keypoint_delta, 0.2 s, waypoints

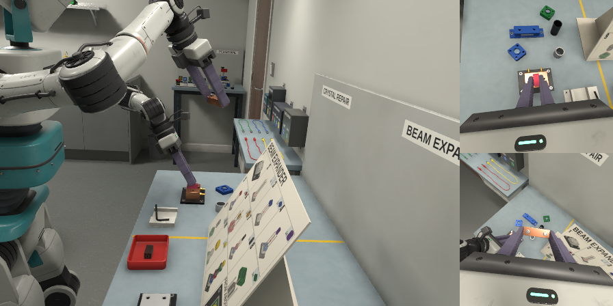R -28 151 919, 46 83 32, 58 0 -81, 67. L -97 442 1036, 51 85 -12, 5 -17 -98, 15. Base. Camera 497, 2 31 95, 100 -6 0

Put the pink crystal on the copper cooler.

R499499500507500492495500508 L502499499496505511496501501 B500500500
